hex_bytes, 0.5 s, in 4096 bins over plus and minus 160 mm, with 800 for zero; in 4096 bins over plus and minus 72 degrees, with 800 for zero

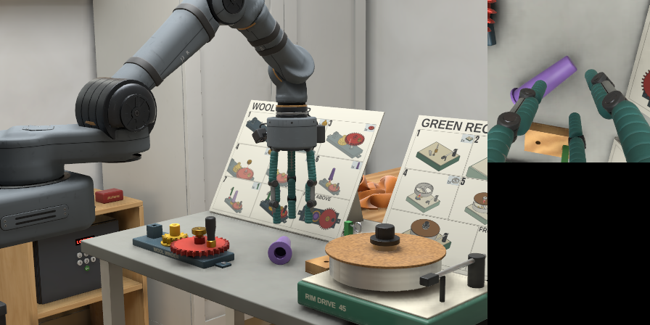R 89 405 1599, -1 100 -8, 3 8 100, 57. Base. Camera 482, 0 18 98, 100 2 0

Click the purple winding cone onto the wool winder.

8B38058AD7FF80D8818DA800800800
